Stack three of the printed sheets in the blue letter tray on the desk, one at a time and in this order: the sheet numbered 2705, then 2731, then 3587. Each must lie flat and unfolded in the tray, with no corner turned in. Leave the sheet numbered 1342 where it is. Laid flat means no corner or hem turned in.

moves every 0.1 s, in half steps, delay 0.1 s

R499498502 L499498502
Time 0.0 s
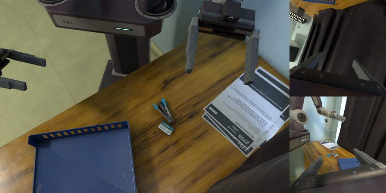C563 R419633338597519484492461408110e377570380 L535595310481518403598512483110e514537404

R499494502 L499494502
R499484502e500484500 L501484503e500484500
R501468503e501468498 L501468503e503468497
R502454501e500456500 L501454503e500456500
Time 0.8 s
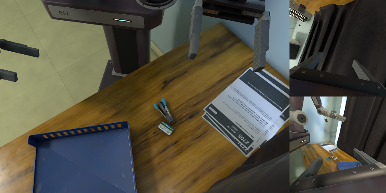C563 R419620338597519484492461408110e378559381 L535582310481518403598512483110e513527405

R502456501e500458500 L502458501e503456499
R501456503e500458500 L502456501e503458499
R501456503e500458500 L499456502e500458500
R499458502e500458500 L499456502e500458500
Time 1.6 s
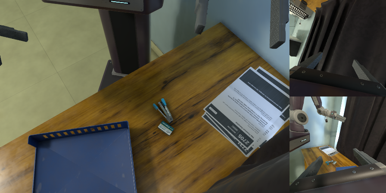C563 R419604338597519484492461408110e378542380 L535567310481518403598512483110e514509404

hold
hold
hold
R499496502
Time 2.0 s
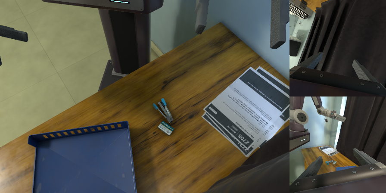C563 R419604338597519484492461408110e377541380 L535567310481518403598512484110e514508404

R490490499497502501500
R478482497494506504500
R463474496491510508500
R455468496491514508500
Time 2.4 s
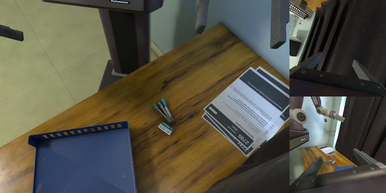C563 R417603337596520482491459409110e377540381 L535567310481518403598512483110e514508404

R461472498492512506500
R475480498494506504500
R488490498497502503500
hold
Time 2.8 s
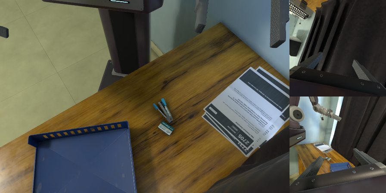C563 R409597337594523474487454412110e376536387 L535567310481518403598512483110e514508404

hold
R501498503
hold
L499502502
L497524503508504496500
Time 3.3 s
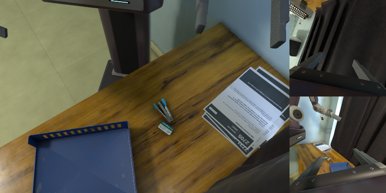C563 R409597336593524473487453413110e376535387 L535567310481518403598512483110e514508404

L491564508522508490500
L486610517536514480500
L481652534549524472500
L481684559561534463500
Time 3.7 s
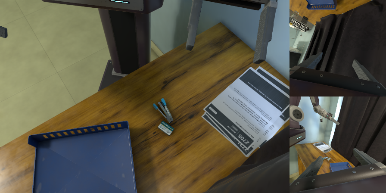C563 R409597336593524473487453413110e376535387 L533583312477537410597506478110e517509401

L490702589566544452500
L506706616570556441500
L527694635568570434500
L554672638564582428500
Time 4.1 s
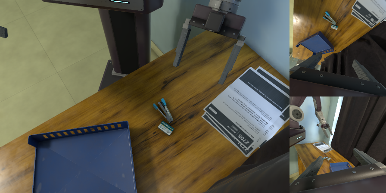C563 R409597336593524473487453413110e376535387 L532625331474581447582490444110e527513391

L577646624555594428500
L593618594545602428500
L596594553531606432500
L585576509518606439500
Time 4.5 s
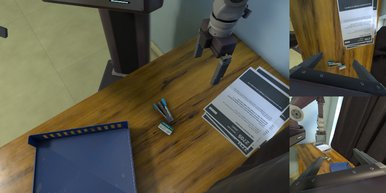C563 R409597336593524473487453413110e376535387 L548653354500599489520489403110e536523377

L563564476509600448500
L536550453499592458500
L513536441494580468500
L496526442491566476500
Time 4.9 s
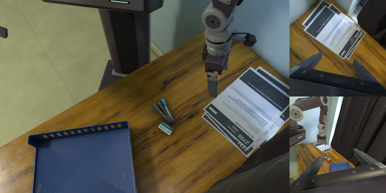C563 R409597336593524473487453413110e376535387 L559666347525596484450498413110e540536364

L488518452490550484500
L488510467490532491500
L493502483495516496500
hold
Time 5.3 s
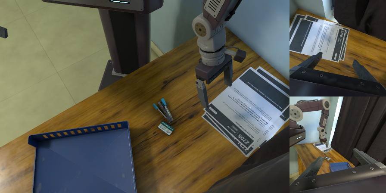C563 R409597336593524473487453413110e376535387 L557670338527592470425500434110e540544358

hold
hold
L499500502
L501502503498500499460
L511512512498500499460
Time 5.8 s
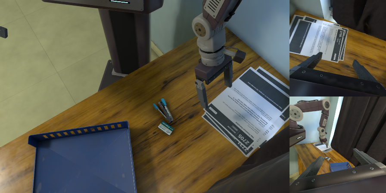C563 R409597336593524473487453413110e376535387 L557670338527592470424500434110e540544358

L524526523500500500460
L537542533500500500460
L546552538500500500460
L548562541500500500476
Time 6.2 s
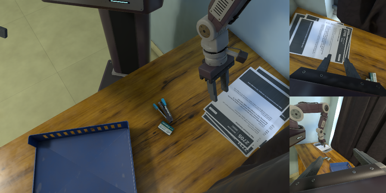C563 R409597336593524473487453413110e376535387 L563677343527591470424500435032e547550359

L544566538
L530562529
L515550518500498500500
L506538508
